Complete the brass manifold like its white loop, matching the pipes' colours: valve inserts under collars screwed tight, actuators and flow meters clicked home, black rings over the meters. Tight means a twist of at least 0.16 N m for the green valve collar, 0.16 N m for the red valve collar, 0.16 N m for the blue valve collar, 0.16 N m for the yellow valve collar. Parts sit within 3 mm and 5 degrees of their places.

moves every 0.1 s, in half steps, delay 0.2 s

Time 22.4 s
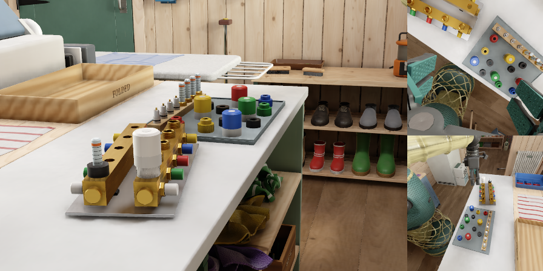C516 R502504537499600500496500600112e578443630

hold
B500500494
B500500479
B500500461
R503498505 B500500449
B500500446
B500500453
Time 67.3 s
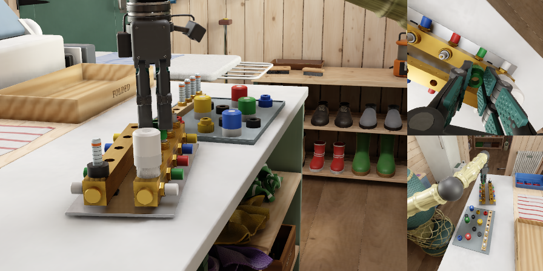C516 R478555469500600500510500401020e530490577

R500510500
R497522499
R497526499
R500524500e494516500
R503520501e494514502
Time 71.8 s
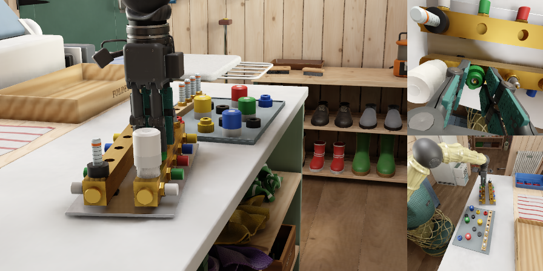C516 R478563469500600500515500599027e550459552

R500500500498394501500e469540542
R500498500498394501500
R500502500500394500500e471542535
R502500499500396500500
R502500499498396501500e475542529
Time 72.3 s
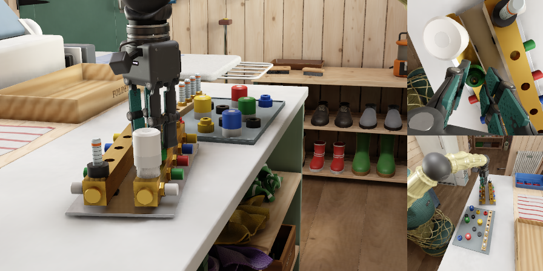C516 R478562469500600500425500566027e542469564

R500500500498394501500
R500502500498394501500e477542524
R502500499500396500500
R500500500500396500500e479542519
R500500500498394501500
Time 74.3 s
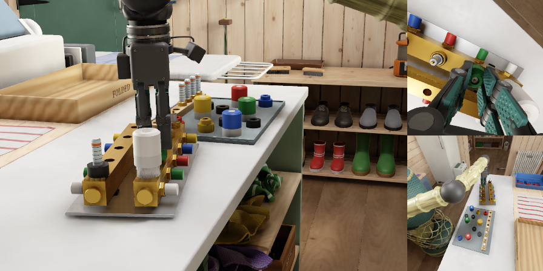C516 R478563469500600500505500400019e529494577

R498500501501582502500
R498500501502598499500e513470490
R498500501502604499500
R498500501502604499500e516464485
R498500501504602499500
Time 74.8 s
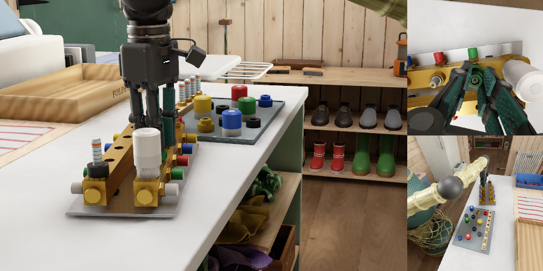C516 R478563469500600500442500418019e531490575

R498500501504604499500e516466481
R498500501504604499500
R498500501502604499500e520460475
R498500501502604499500
R498500501504604499500e523462472
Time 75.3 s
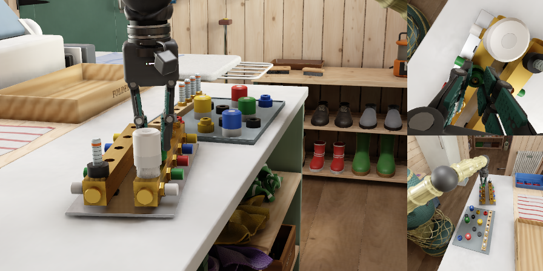C516 R478563469500600499400500500019e535480571

R498498501504604499500
R498498501502604499500e526462466
R498498501502604499500
R498498501502604499500e530462461
R498498501502604499500
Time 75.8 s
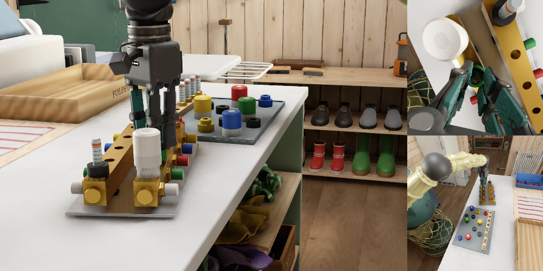C516 R478563469500600500442500582019e541469564

R498500501502604499500e532464455
R498500501504604499500
R498498501504600499500e532470451
R498498501502582499500
R498498501503560501500
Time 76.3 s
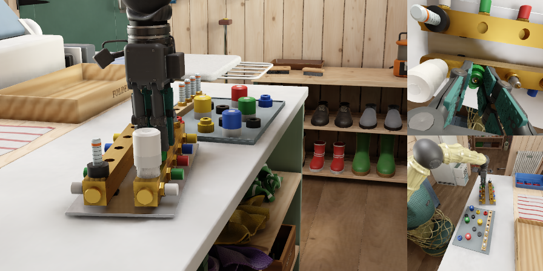C516 R478563469500600499533500594019e550460553

R498498501503534501500
hold
hold
R496498501502500499510
R498498501502500499508
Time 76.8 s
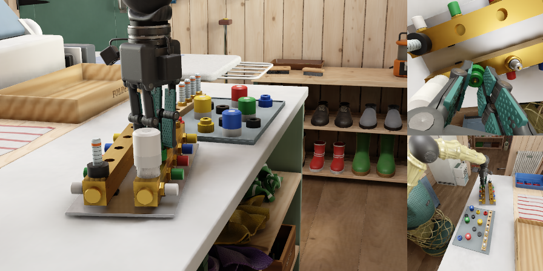C516 R478563469500600499565501576019e554456547

hold
hold
R500500500500498500500
R500502500500486500500
R500502500500466500500
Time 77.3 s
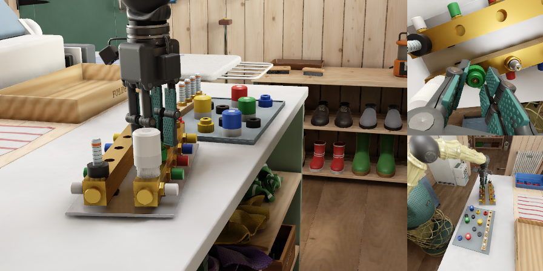C516 R478563469500600500565500576027e554456546

R500500500500436500500e475520535
R500500500498408501500
R501500502498396501500e464534551
R500500500498396501500
R502500499500396500500e467538543
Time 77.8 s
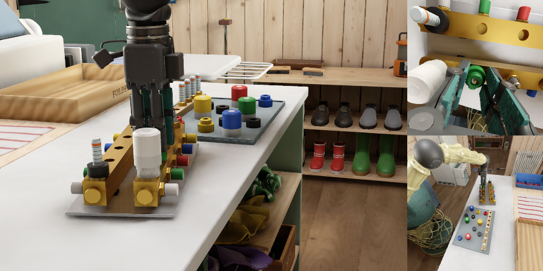C516 R478563469500600500515500599027e550460553

R502500499500394500500
R500500500498394501500
R500500500498394501500e473542534
R502500499498394501500
R500500500498396501500e475542529
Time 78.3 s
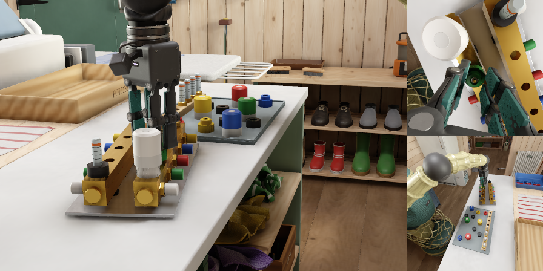C516 R478563469500600500425500567027e541469564

R500498500500396500500
R502500499500394500500e476544522
R499502498498394501500
R498502501498394501500
R502500499498394501500e483536517
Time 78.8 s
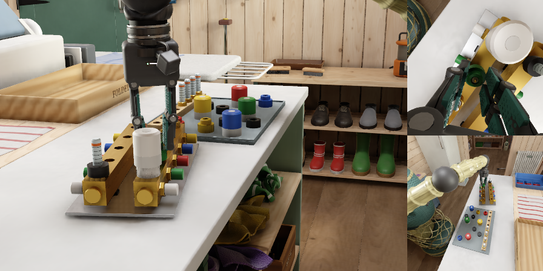C516 R478563469500600500403500474027e535481571

R504500499500394500500
R500500500500394500500e485538512
R500498500498400501500
R500500500498418501500e489530511
R500500500498440501500
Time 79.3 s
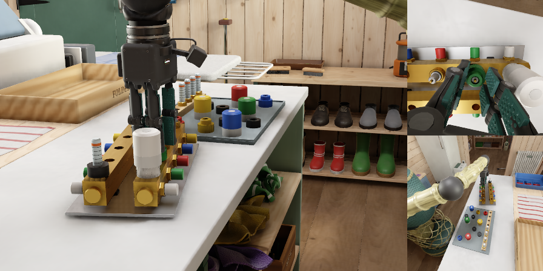C516 R478563469500600500469501405027e530491576

R500502500500468500500
R500500500
hold
R502500499500500500472
R500500500
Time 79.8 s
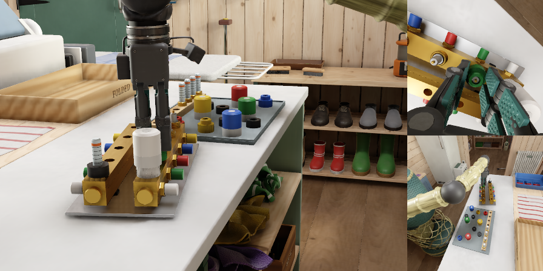C516 R478563469500600500505500400027e529495577

hold
hold
R500498500500506500500
R500498500500530500500
R500498500500558500500e505484496
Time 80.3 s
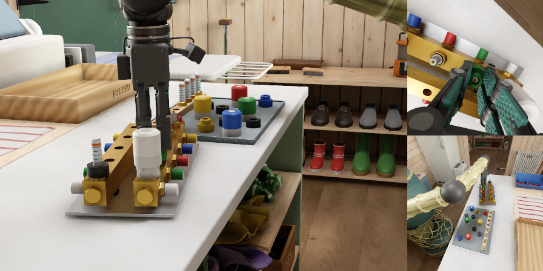C516 R478563469500600500505500400020e529495577

R500498500502582499500
R500498500502596499500e511472489
R500498500502602499500
R500498500502602499500e516464485
R500498500504602499500
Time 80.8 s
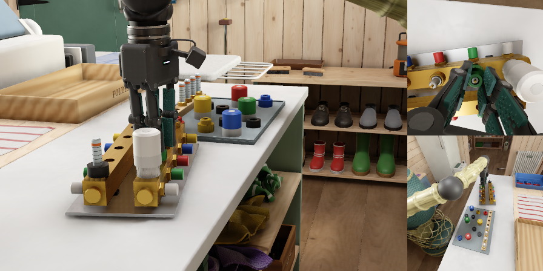C516 R478563469500600500442500418020e530490576

R498498501504602499500e515466479
R498498501504602499500
R498498501502602499500e519462478
R498498501502602499500
R498498501502602499500e522462474
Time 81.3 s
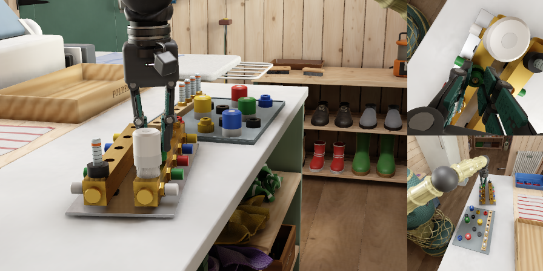C516 R478563469500600500400500500020e535480571

R498498501502602499500
R498498501502602499500e526462468
R498498501502602499500
R498498501502602499500e528464461
R498498501502604499500
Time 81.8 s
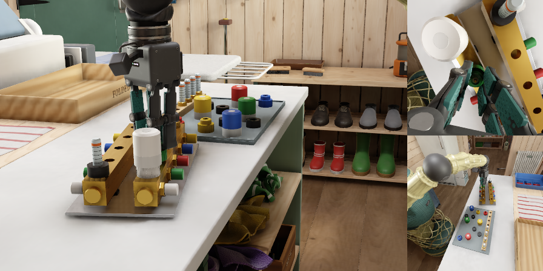C516 R478563469500600500443500582020e541470565

R498498501502602499500e530464456
R498498501504602499500
R496498501504598499500e532470451
R496498501503582501500
R496498501503558501500
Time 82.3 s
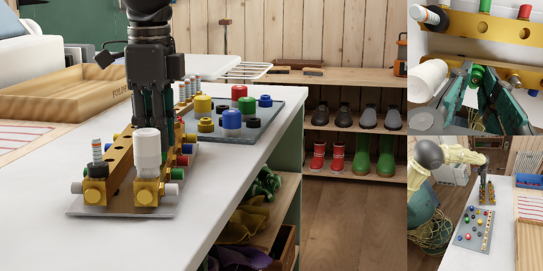C516 R478563469500600499534501594020e549460554

R496498501503530501500
R496498501503510501500
R496498501502502499500
hold
R496498501502500499510
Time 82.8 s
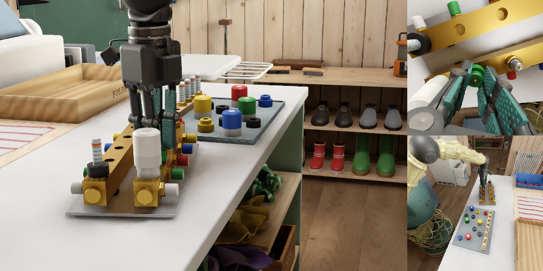C516 R478563469500600499565500576020e554456547

R496498501502498499507
hold
hold
R502500499500498500500
R502502499500484500500e492506512
